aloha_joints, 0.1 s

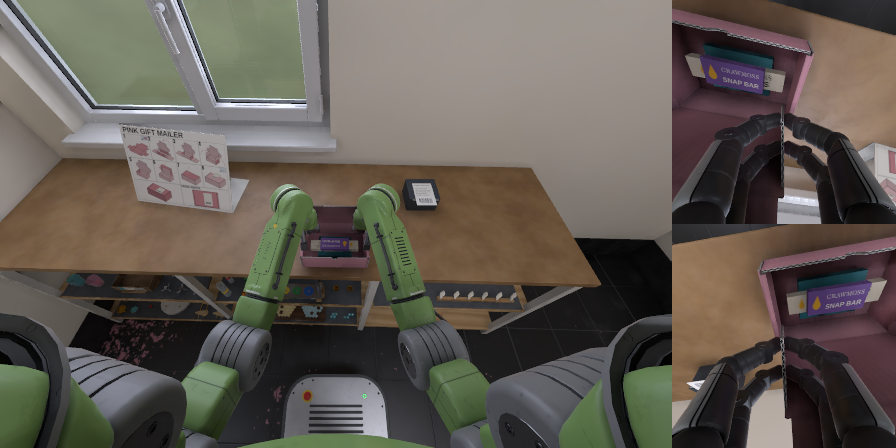R joints -15 -14 59 64 26 -104 -35, 576 -95 954, 41 0 -91, 13 99 6, 0, tips 18 -7 146, 18 5 146, -18 7 146, -18 -6 145. L joints -14 -17 65 59 25 -101 -37, 576 100 952, 41 0 -91, -14 99 -6, 0, tips 18 4 146, 18 -8 146, -18 -7 146, -18 5 146. Torso joints 788. Base. Head 0 54. Camera 105 0 1625, 58 0 -81, 0 -100 0
[-0.244, -0.288, 1.133, 1.021, 0.444, -1.756, -0.637, 0.00, 0.018, 0.004, 0.146, 0.018, -0.008, 0.146, -0.018, -0.007, 0.146, -0.018, 0.005, 0.146, -0.257, -0.236, 1.022, 1.121, 0.462, -1.811, -0.616, 0.00, 0.018, -0.007, 0.146, 0.018, 0.005, 0.146, -0.018, 0.007, 0.146, -0.018, -0.006, 0.145, 0.788, 0.000, 0.000, 0.000, 0.001, 0.949]

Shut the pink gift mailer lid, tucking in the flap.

[-0.281, -0.458, 1.059, 1.219, 0.257, -1.474, -0.712, 0.00, 0.018, -0.020, 0.131, 0.018, 0.025, 0.124, -0.018, 0.028, 0.123, -0.018, -0.026, 0.124, -0.292, -0.398, 0.941, 1.314, 0.274, -1.519, -0.704, 0.00, 0.018, 0.018, 0.131, 0.018, -0.030, 0.122, -0.018, -0.026, 0.124, -0.018, 0.025, 0.124, 0.788, 0.000, 0.000, 0.000, 0.001, 0.949]
